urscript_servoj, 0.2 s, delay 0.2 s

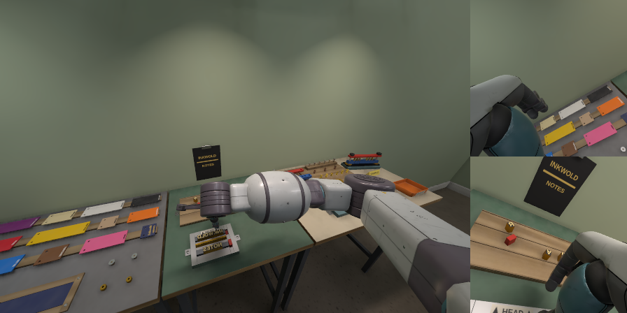R joints 91 44 -79 126 34 -101 98, 637 -118 78, 3 1 -100, 91 -40 2, 17, tips 21 32 153, 23 85 155, 9 54 93. L joints 122 77 -56 122 87 -97 43, 561 378 478, 0 0 -100, -100 0 0, 119, tips 22 14 152, 30 -130 154, 6 -130 154. Torso joints 461. Camera 211 -32 597, 82 -31 -48, -35 -94 0
servoj([1.5812, 0.7718, -1.3773, 2.2043, 0.5962, -1.7688, 1.7114]) # right
rq_move(218) # right
set_thumb([0.021, 0.032, 0.153]) # right
set_index([0.023, 0.085, 0.155]) # right
set_middle([0.009, 0.054, 0.093]) # right
servoj([2.1218, 1.3424, -0.9766, 2.1293, 1.5105, -1.6956, 0.7464]) # left
rq_move(0) # left
set_thumb([0.022, 0.014, 0.152]) # left
set_index([0.030, -0.130, 0.154]) # left
set_middle([0.006, -0.130, 0.154]) # left
set_torso([0.461])

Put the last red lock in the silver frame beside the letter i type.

servoj([1.6165, 0.5765, -1.3594, 1.9208, 0.5915, -1.8784, 1.8166]) # right
set_thumb([0.021, 0.031, 0.153]) # right
set_index([0.022, 0.084, 0.155]) # right
servoj([2.1226, 1.3431, -0.9754, 2.1283, 1.5122, -1.6950, 0.7458]) # left
